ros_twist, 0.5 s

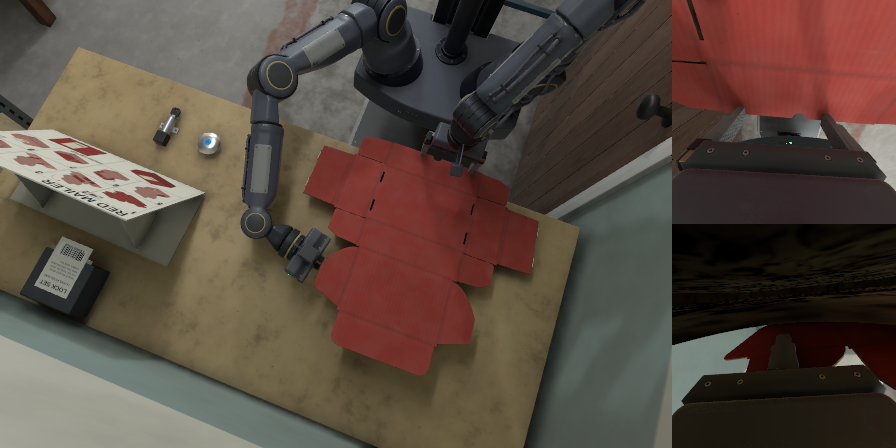R 697 -44 59, 20 97 -10, -98 20 0, 0. L 327 83 11, 0 0 -100, 1 -100 0, 110. Base. Camera 835 -18 1049, -24 -9 -97, -36 93 1

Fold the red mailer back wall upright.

right_twist: {linear: {x: -0.001, y: 0.002, z: 0.001}, angular: {x: 0.01, y: 0.00, z: 0.00}}
right_gripper: {position: 0.000}
left_twist: {linear: {x: 0.109, y: -0.072, z: 0.079}, angular: {x: 0.01, y: -0.76, z: 0.00}}
left_gripper: {position: 0.110}
cmd_vel: {linear: {x: 0.000, y: 0.000}, angular: {z: 0.000}}
